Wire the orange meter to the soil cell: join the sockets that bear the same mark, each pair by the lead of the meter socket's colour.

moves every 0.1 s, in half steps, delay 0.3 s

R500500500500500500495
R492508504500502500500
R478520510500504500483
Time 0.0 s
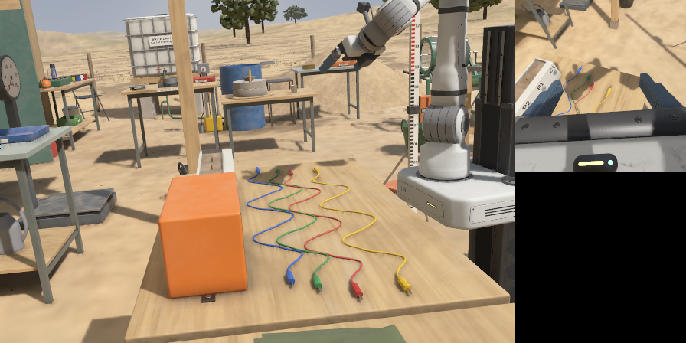C516 R555525584457552573587504549110e642472607

R458540517498506498500
R440558523498508498484
R427570529498510498500
R423576530498512498485
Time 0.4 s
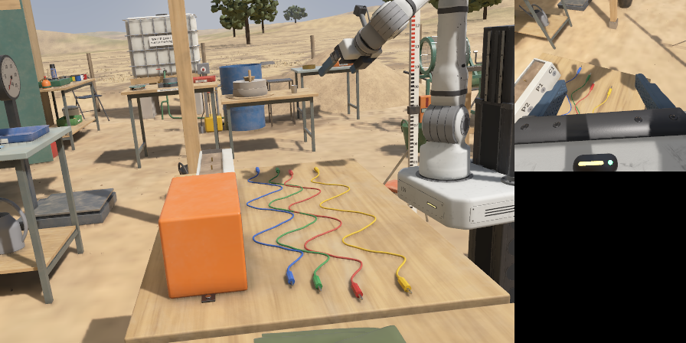C516 R551529585459553574588504547093e640472604

R423576530498512498500
R423574530498510498485
R423574530498510498500
R425574531498510500486
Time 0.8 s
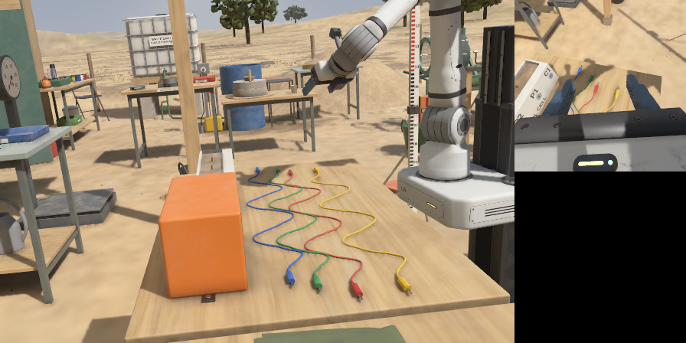C516 R536543591466554577592503539069e626472594

R425576531498510500500
R427576531498510498486
R427576533498510498500
R427578535498512498495
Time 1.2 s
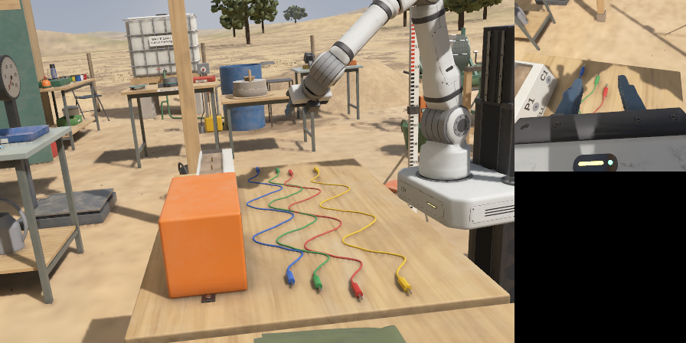C516 R521558598472555578595502532047e609477587

R431578537496512500500
R433580539498510500500
R441576537498510498500
R449572537498508498500
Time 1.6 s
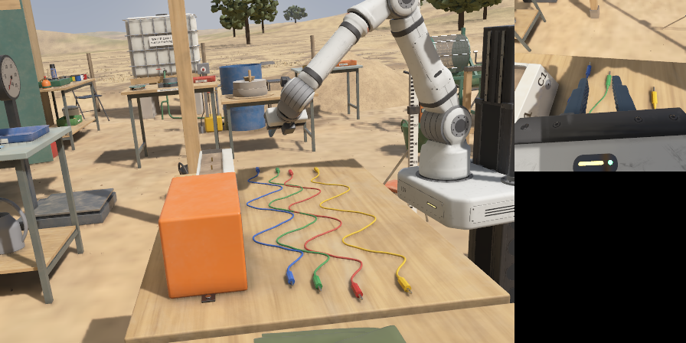C516 R507574605480557580597501524033e589485584

R463560533498508500500
R479544528
R492526516500502500500
R498510508
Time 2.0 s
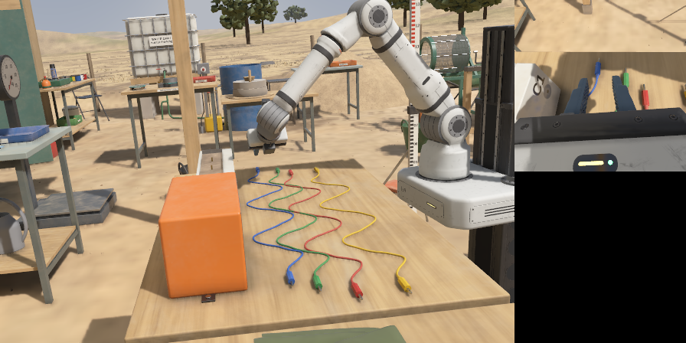C516 R496588612486558580598500518033e574495584

hold
hold
hold
R498514520500506500500
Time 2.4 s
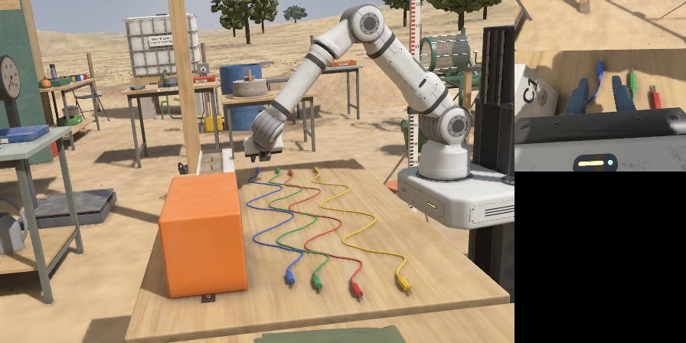C516 R495592614486558580599500517033e572497585

R493528540500514500500
R489542554500516500500
R487542552500512500500
R493538542500506500500
R495532528
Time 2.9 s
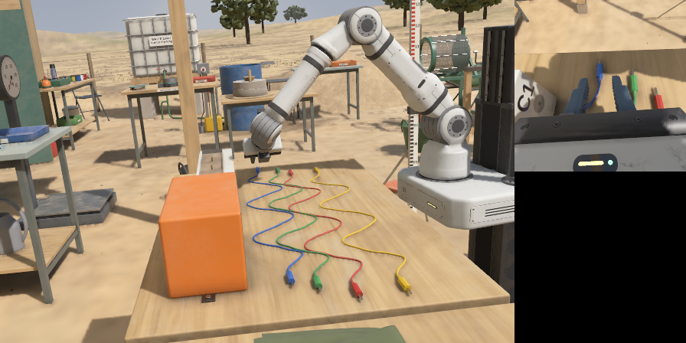C516 R494595619491558581599500511033e567501587

R500522514
R500516506
hold
hold
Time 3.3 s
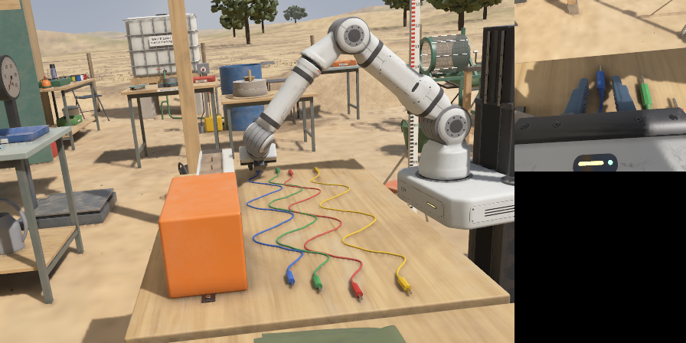C516 R493603627494558581600500507033e563505590

hold
R500504500
R500506500
R500508500
hold
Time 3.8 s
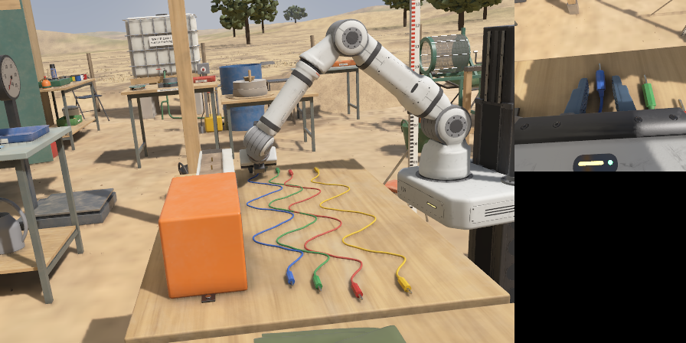C516 R493604627494558581600500507033e562505590

hold
R500508500498500498467
hold
hold
R502508500
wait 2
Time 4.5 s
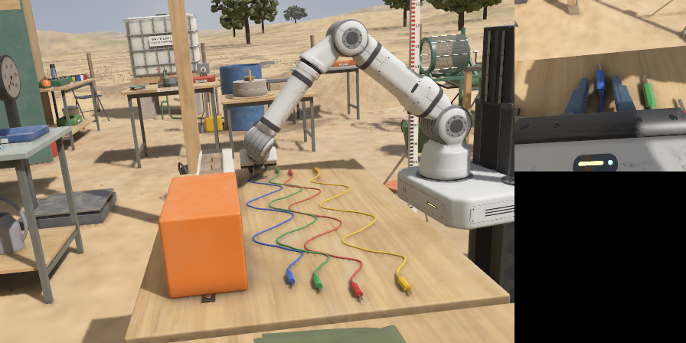C516 R492604627494558581600501507029e562506590

hold
hold
R504496502498500500500
R504478502498498500500
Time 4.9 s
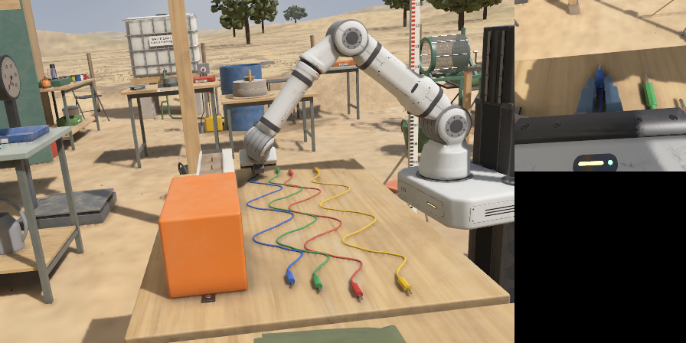C516 R492604627494558581600501508011e562505590

R502454494502490504500
R500436478504476508500
R503436458506464508500
R505446444506460506500
R507462436504460504500
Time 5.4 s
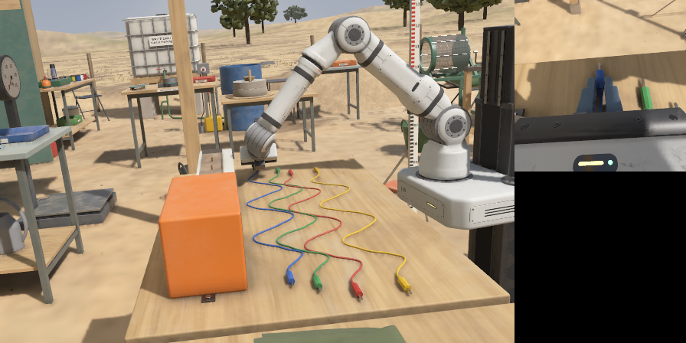C516 R493599627489558581599502512011e568500590

R509472432504460504500
R513478430502458502500
R513484426502458500500
R514486420502456500500
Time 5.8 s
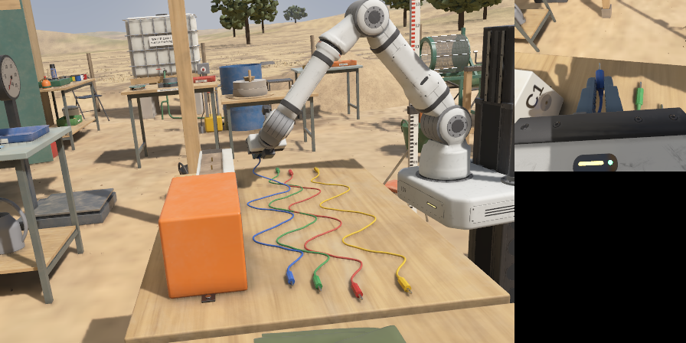C516 R494589615465554576592505538011e580491586

R518484388502440500500
R530480399504452500500
R507500428502460498500
R506502424502460498500
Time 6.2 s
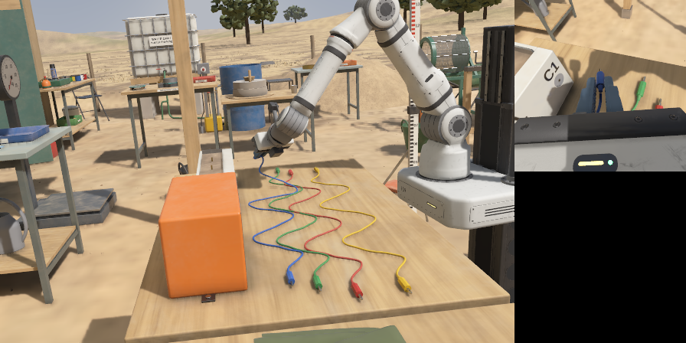C516 R496586600444553563577505564005e589485583

R514496418500460498500
R512502416500460498500
R510504414500460496500
R512508412500458496500
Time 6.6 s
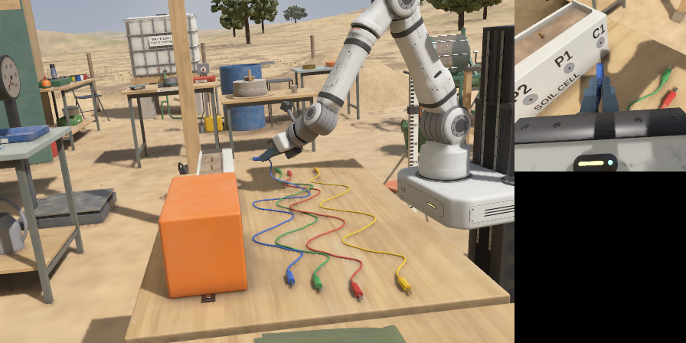C516 R499584584428552546556504583005e596482582

R512510410500458496500
R510512408500458496500
R506514404500460494500
R496520408500462494500
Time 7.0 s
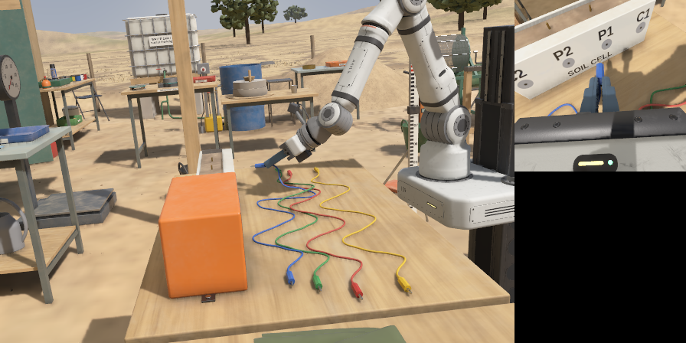C516 R501586566419554525531503595005e599481580

R484526416502464494500
R473530437502472494500
R467526465502482496500
R472518487500492498500
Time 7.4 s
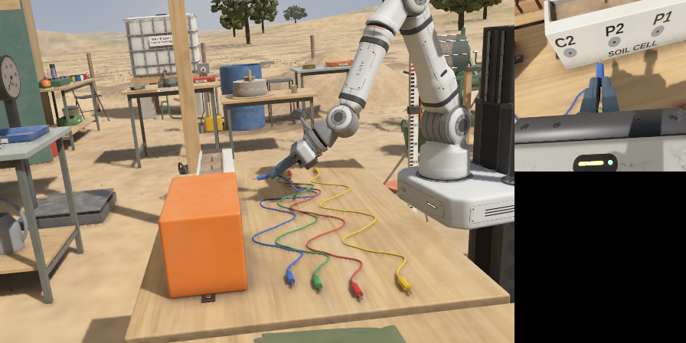C516 R501589548418557503505501600005e597483576

hold
hold
R502498502500500500500
hold
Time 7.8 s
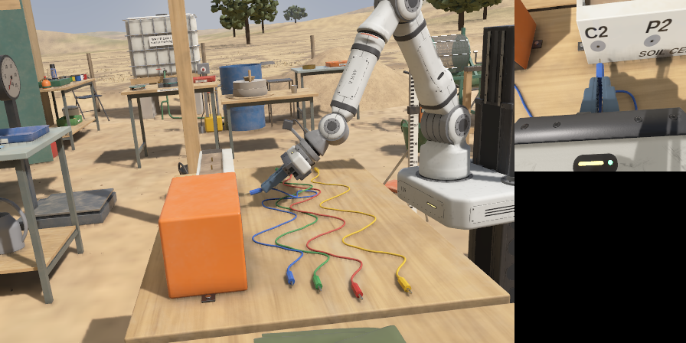C516 R496594541419559495493500600005e592486574

R500498502500500502500
R498496502500498508500
R496492502500498516500
R492492502498498518500
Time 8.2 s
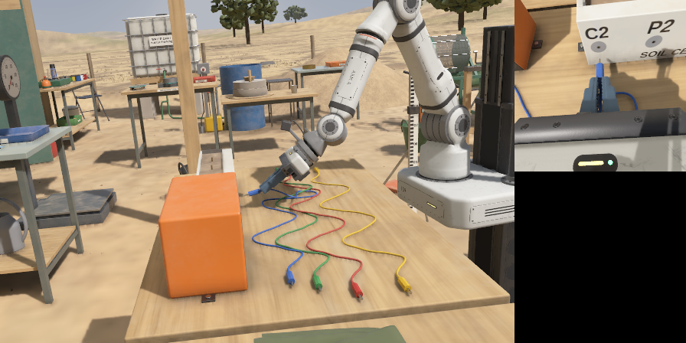C516 R496594541419559494493500600005e592486574

R490494500498498516500
R492498500
R496500500500498504500
hold
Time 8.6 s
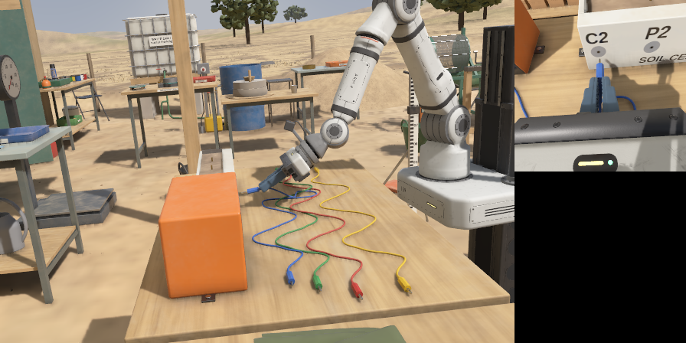C516 R495592541414551493492500600005e591487573

hold
hold
R498498498
R494498496
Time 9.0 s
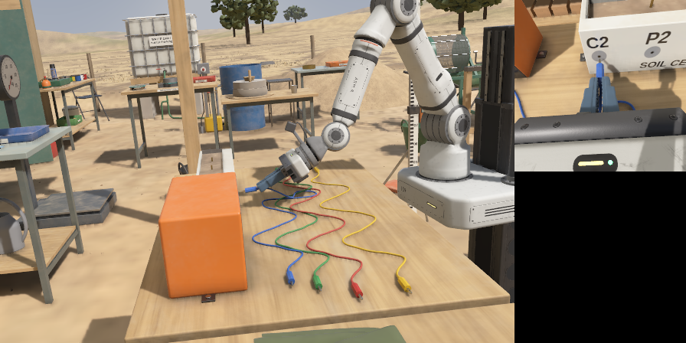C516 R494592541413548492491500600005e590487573

R492498496
R490500498
R490500500
R488500500
R488498500
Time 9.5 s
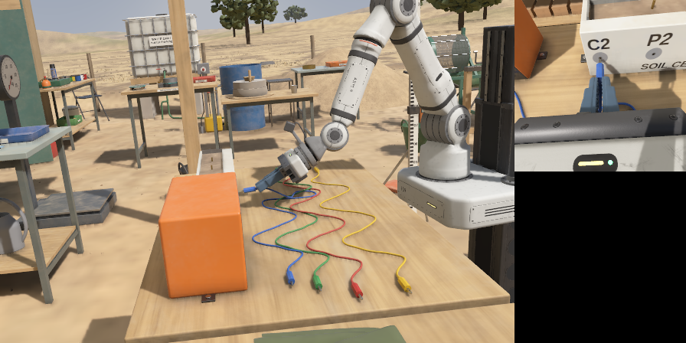C516 R493592541413548492491500600005e590488573

R488498500
hold
hold
hold
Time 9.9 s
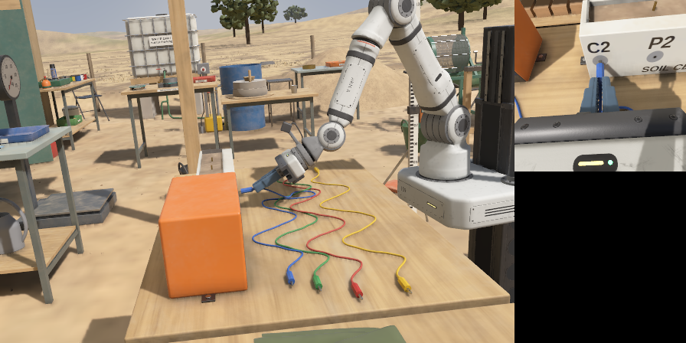C516 R491592541413549492491500600005e589488573

R486500498
R482500498
R478500498
R474498497
hold
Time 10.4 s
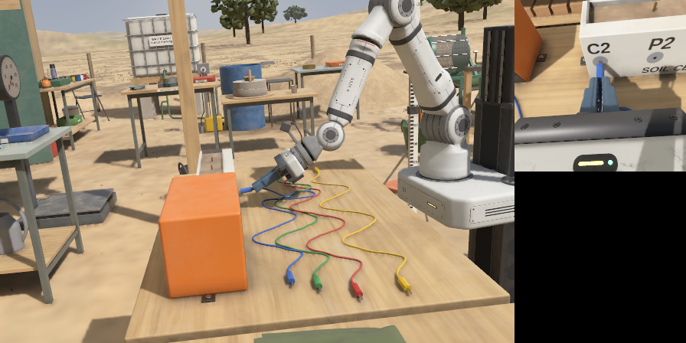C516 R491592541413549492491500600005e589488573

hold
hold
hold
R476494498
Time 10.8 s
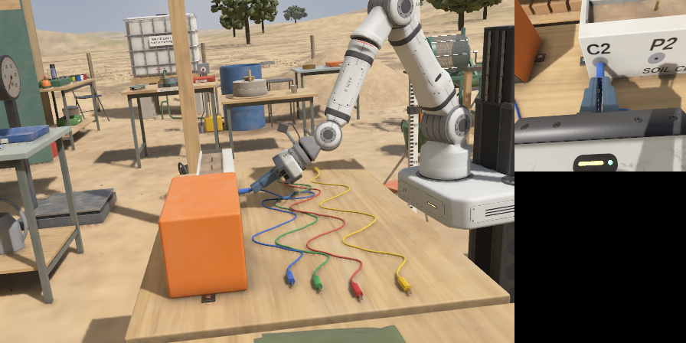C516 R490593541414550492491500600005e588489573

R472494497
R468494497
R470494495
hold
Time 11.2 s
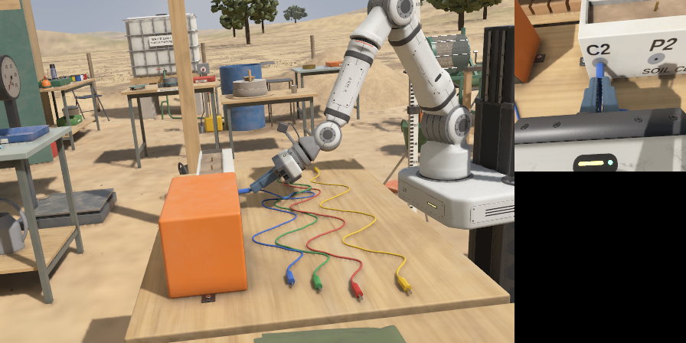C516 R489592541414550492491500600006e588489573

hold
R492492498
R502492498
R504492498
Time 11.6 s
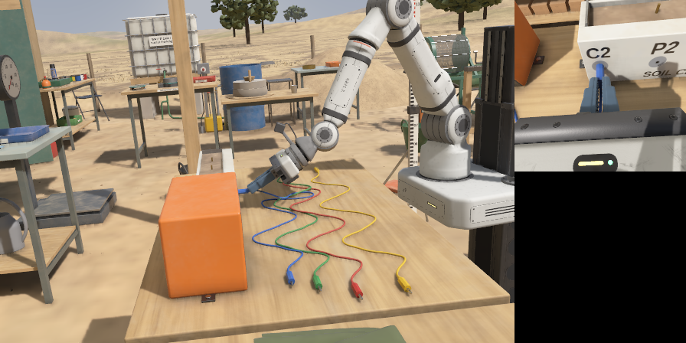C516 R488593540414550492491500600005e587489573

hold
R504494498
hold
hold
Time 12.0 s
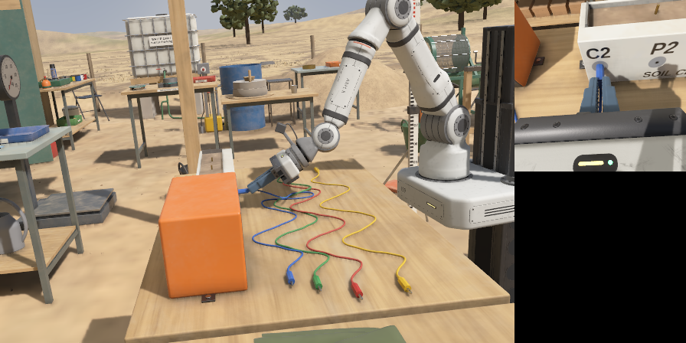C516 R488592540413548492491500600006e587489573

R504494498500500500528
hold
hold
hold
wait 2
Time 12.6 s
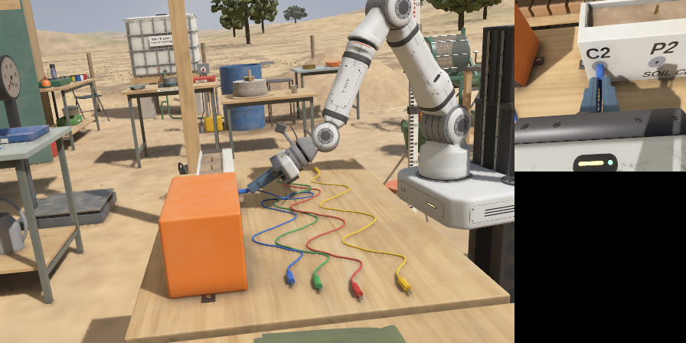C516 R488592540413549492491500600014e588489573

hold
hold
R506490502
R516474502
R530454507496506504500
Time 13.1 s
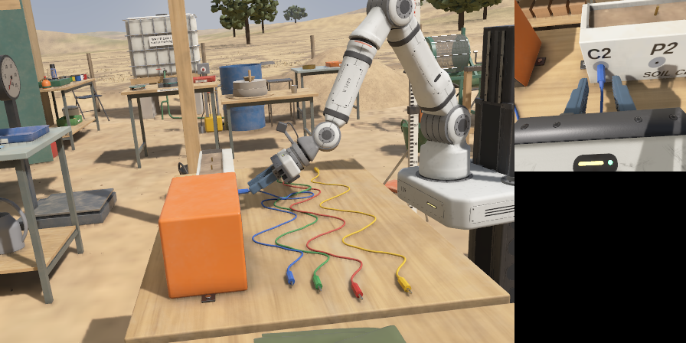C516 R488592540413548492491500600034e588489573

R538438515492520510500
R539438531490530512500
R535446549490536510500
R527462565492538506500
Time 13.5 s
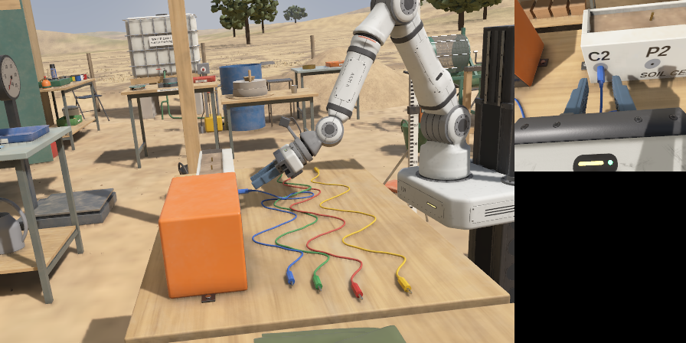C516 R492586541412547494494501600034e595484575

R519476570494540504500
R513488570494540502500
R511494570496540500500
R509498570496540500500
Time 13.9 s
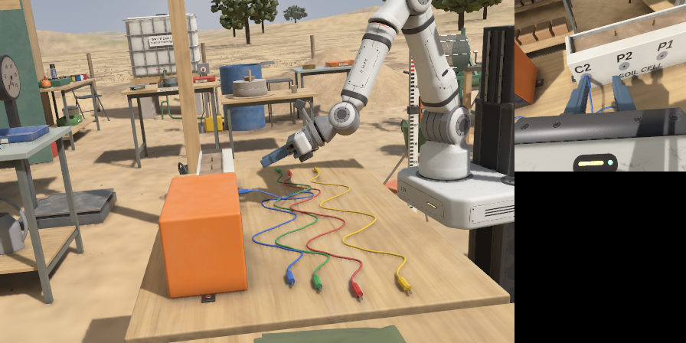C516 R499576551410542513518508598034e602480578

R511502570498540498500
R511508568498540498500
R511512564498538496500
R511514562498538496500
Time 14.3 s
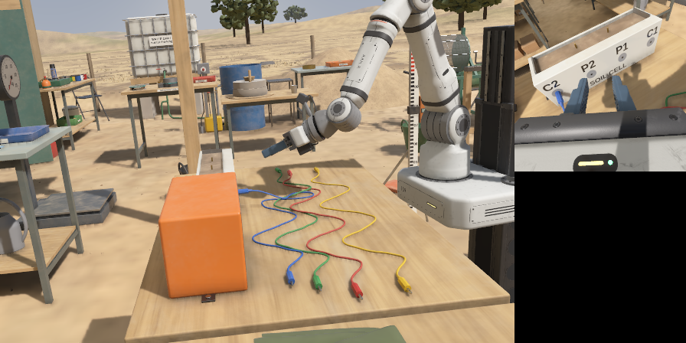C516 R501575565417542535544512589034e602480579

R511516560498538494500
R513518558498540494500
R513522554498540492500
R513524552498538492500
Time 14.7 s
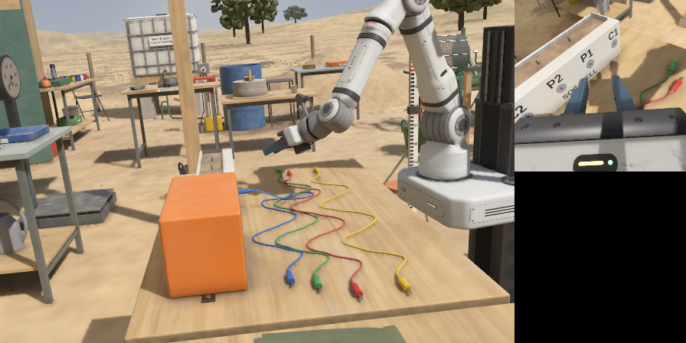C516 R503578579430546555566512574034e598482578

R515524550496538492500
R513522548496538492500
R513522548496538492500
R511524546496538490500
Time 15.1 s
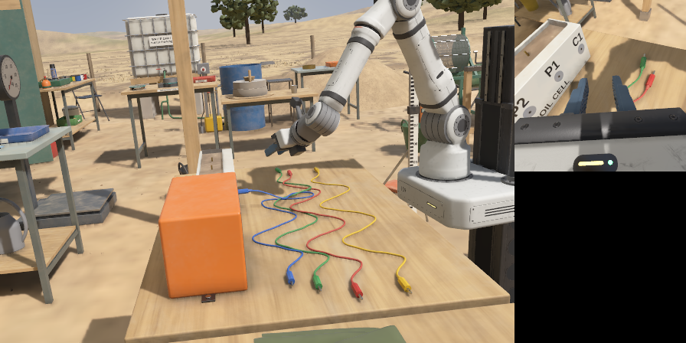C516 R506582589449550570584509554034e591485578

R513524544494538492500
R511522540494536492500
R509520536494534494500
R505518530494528494500
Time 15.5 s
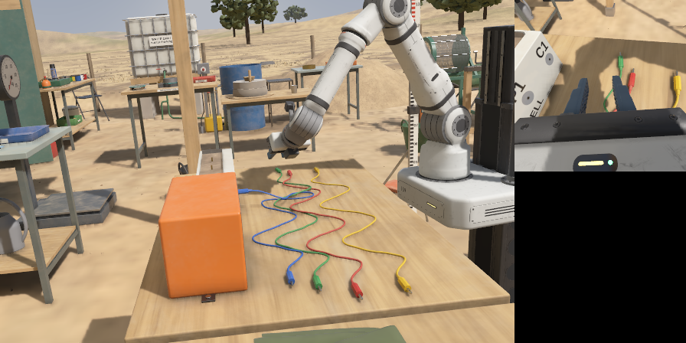C516 R508587599473555579595504530034e584489579

R504514524496518496500
R504508516498510498500
hold
R500500502
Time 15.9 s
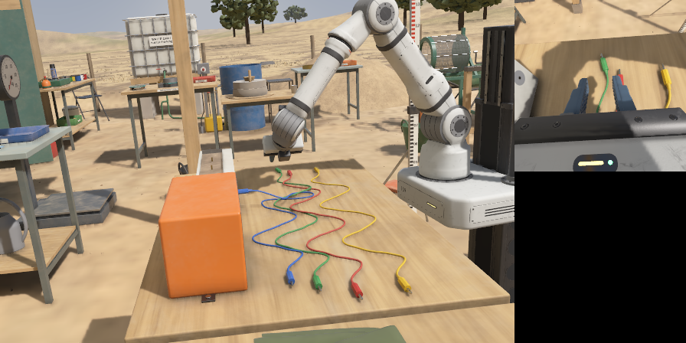C516 R510591606493559580600501509034e578493581

hold
hold
R500514524500484500500
R499530548500470500500
R501542562498466498500
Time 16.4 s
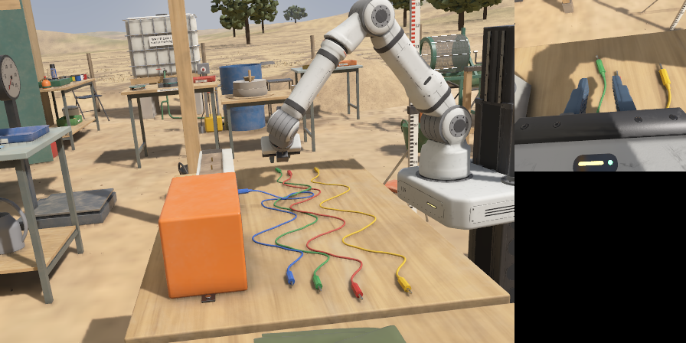C516 R510592607495560580600500506034e578493582

R501546558498472498500
R499542544500484500500
R497534530
R496524514
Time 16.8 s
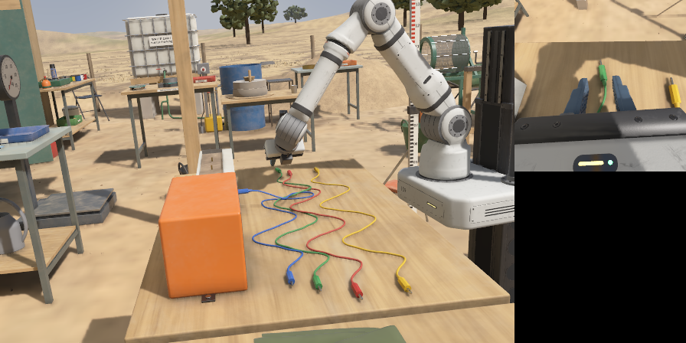C516 R510598616481560578597500523034e578491587

R498516506
hold
R500506500
hold
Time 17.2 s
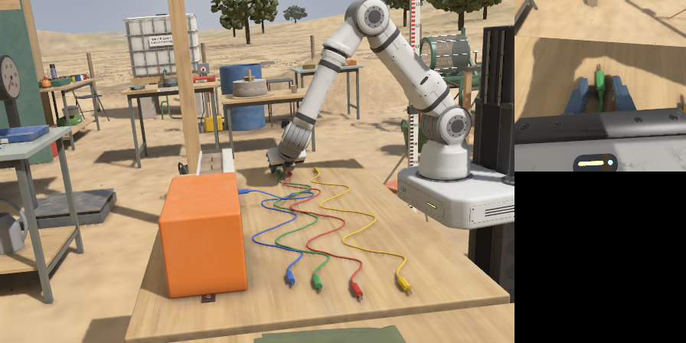C516 R509604622478559577596500528033e575493588

hold
R500506500498500498467
hold
hold
hold
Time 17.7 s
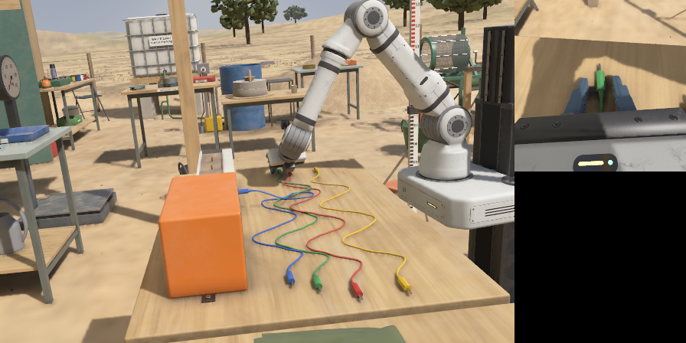C516 R509604622477559577596501528033e575494588

hold
hold
R502496502
R502480502500498500500
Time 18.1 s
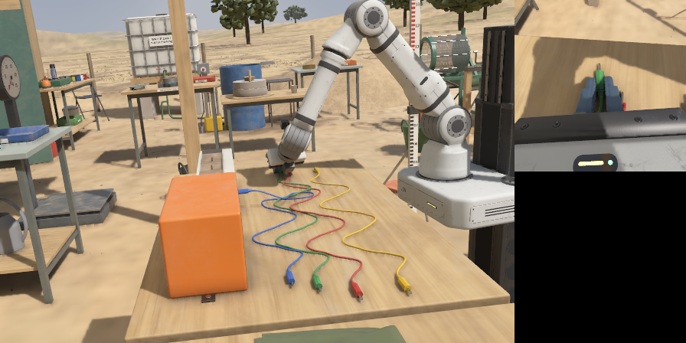C516 R509604622477559577596501528012e575493588

R498458498500488504500
R496442490502476508500
R494442480502468510500
R493448468502464512500
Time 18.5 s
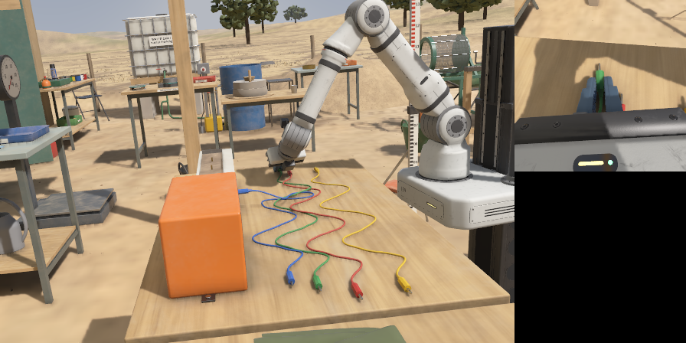C516 R509601622474559576595501531011e578491589

R493456458502462510500
R495464450502460508500
R495472446500460506500
R495478442500460504500
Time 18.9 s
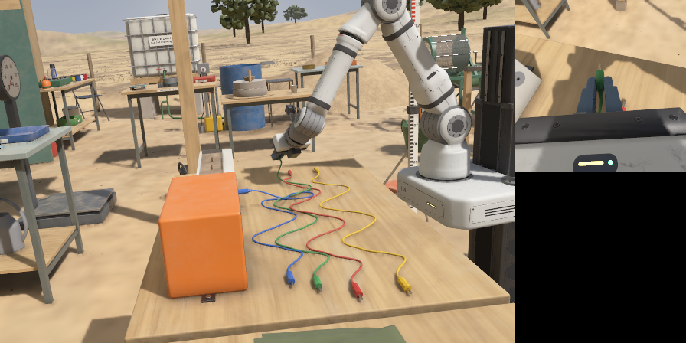C516 R508590616453556568585507553011e590484590

R495482440500462502500
R495488436500460502500
R495490434500460502500
R495494432500460500500
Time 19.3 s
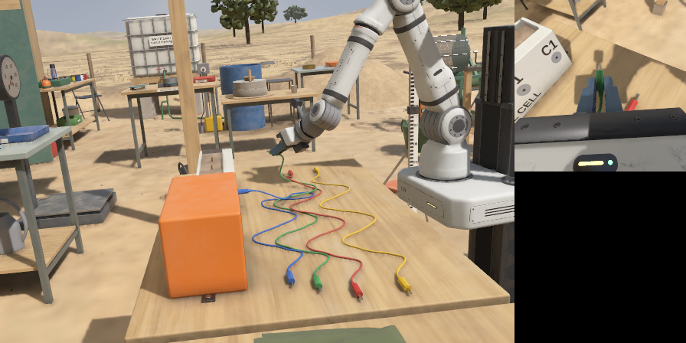C516 R507585604434554553567509574011e599480590

R493498430502460498500
R493502430502460498500
R491506428502460496500
R491508426502462496500
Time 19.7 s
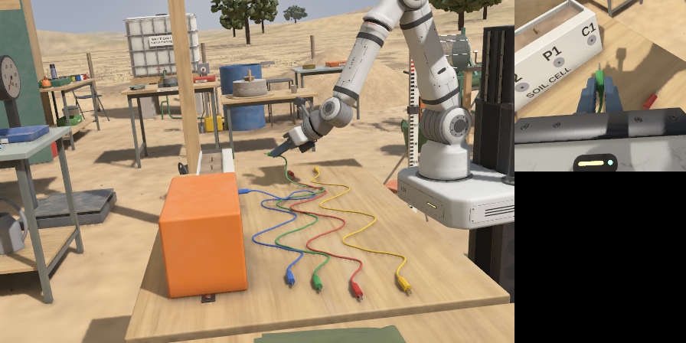C516 R506584591422553534545508589011e604478589

R487514426502462494500
R483518428504460494500
R475522435504462492500
R465526443506466492500
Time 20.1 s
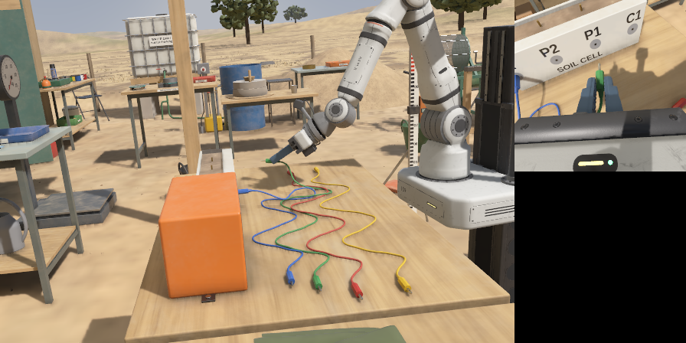C516 R504585576417555514520506598011e603478588

R459528461506474492500
R462524477504482494500
R474516493502490498500
R488506498
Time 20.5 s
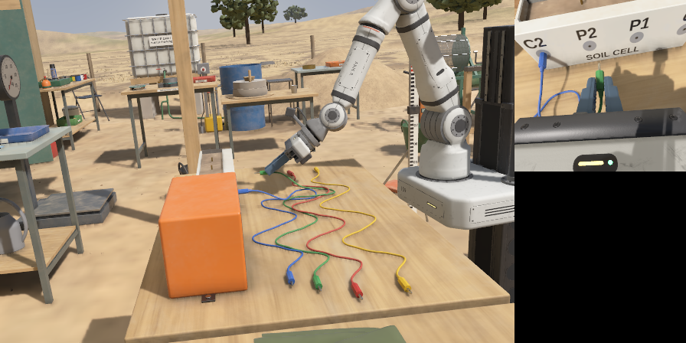C516 R497591565419559497497501600011e597481586

R496502500500498500500
hold
hold
R482498500
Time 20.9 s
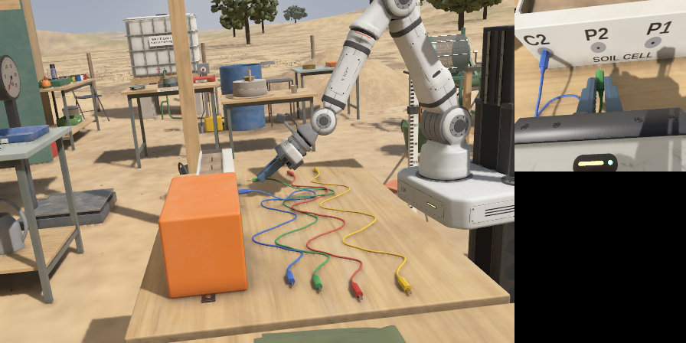C516 R494593564420560494492500600011e593483586

R464498499
R458500499
R468500497
R478498498
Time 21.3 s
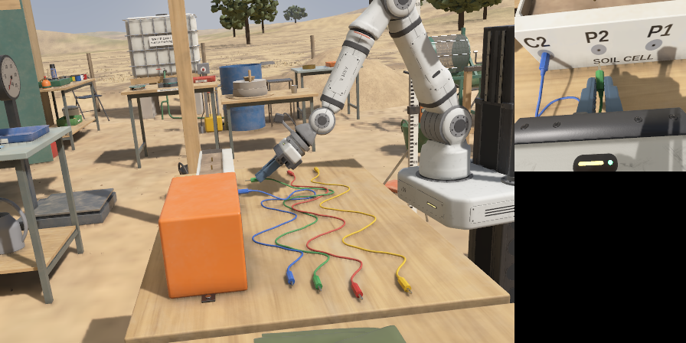C516 R490593564420560493492500600011e591484586

R482498498
hold
hold
R496500500
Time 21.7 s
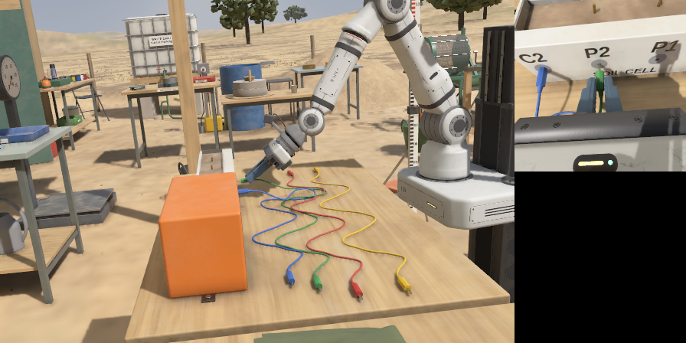C516 R485593563420560493492500600011e588485585

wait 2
R488500500
R480500498
R474500497
R476498498
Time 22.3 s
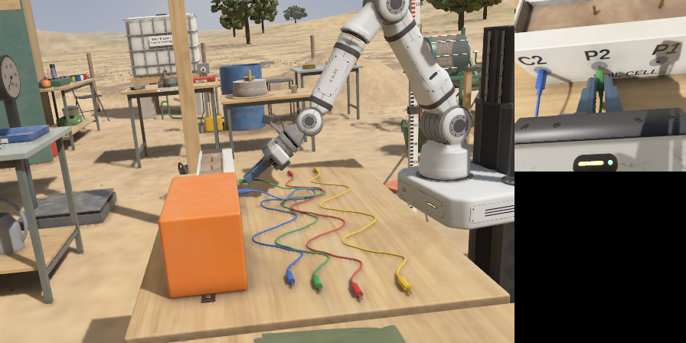C516 R485593563420560493492500600011e588486585

R474498497
R474498497
hold
hold
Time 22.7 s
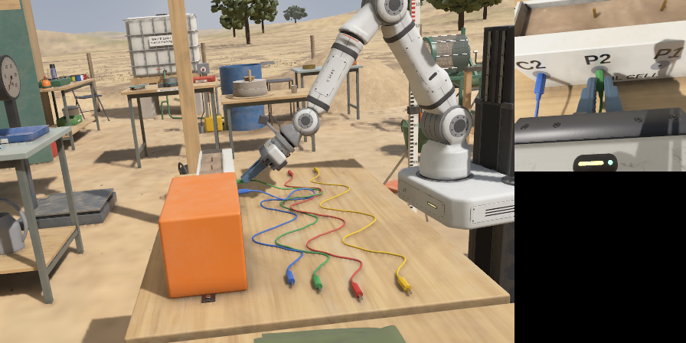C516 R482593563421561494492500600011e586487585

hold
R492496500
R502496500
R504496500
